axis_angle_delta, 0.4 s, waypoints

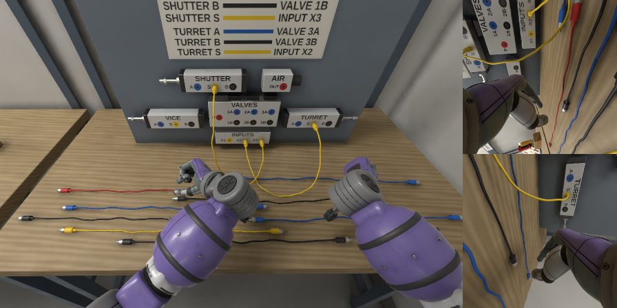R 508 -382 72, 5 -83 -56, 100 5 1, 9, tips 15 30 125, 15 64 125, 6 43 74, -10 40 66. L 504 139 72, 4 83 -56, -100 4 -1, 9, tips 15 -30 124, 15 -64 126, 6 -44 74, -10 -40 66. Base. Head 0 45. Camera 164 0 527, 71 0 -70, 0 -100 0

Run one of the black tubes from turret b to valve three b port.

right position: -0.1 0.1 -3.4; gripper: 0.9; thumb: 0.0 0.0 0.0; index: 0.0 0.0 0.0; middle: 0.0 0.0 0.0; ring: 0.0 0.0 0.0
left position: 0.0 0.1 -3.5; rotation: -0.76 0.09 -0.64 0.6; gripper: 0.9; thumb: 0.0 0.0 -0.1; index: 0.0 0.0 0.0; middle: 0.0 0.0 0.0; ring: 0.0 0.0 -0.1
base: 0.0 0.0 0.0
